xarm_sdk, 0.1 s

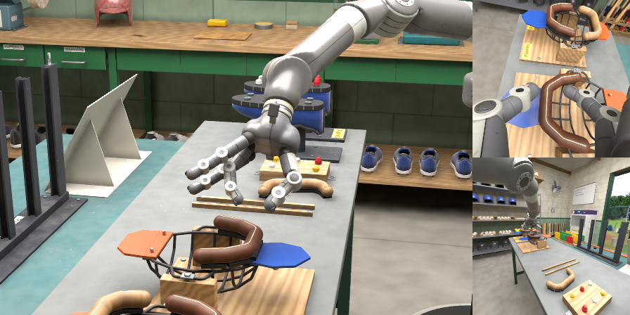R 983 4 213, 68 38 -63, 57 -81 13, 37, tips 0 -31 175, 30 119 162, 0 29 178, -30 121 160. Base. Camera 1918 972 746, -64 -70 -32, -74 68 0
arm.set_servo_cartesian([983.3, 3.5, 212.6, 168.5, -49.7, 44.1])
arm.set_gripper_position(207)
arm.move_thumb(0.0, -31.1, 175.3)
arm.move_index(30.3, 118.8, 162.2)
arm.move_middle(0.0, 29.3, 177.7)
arm.move_ring(-30.3, 121.1, 160.3)
base.move(0.0, 0.0, 0.0)

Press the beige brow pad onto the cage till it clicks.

arm.set_servo_cartesian([983.3, 3.4, 212.4, 168.5, -49.8, 44.1])
arm.set_gripper_position(209)
arm.move_thumb(0.0, -30.5, 175.2)
arm.move_index(30.3, 123.7, 157.9)
arm.move_middle(0.0, 28.9, 177.6)
arm.move_ring(-30.3, 125.1, 157.1)
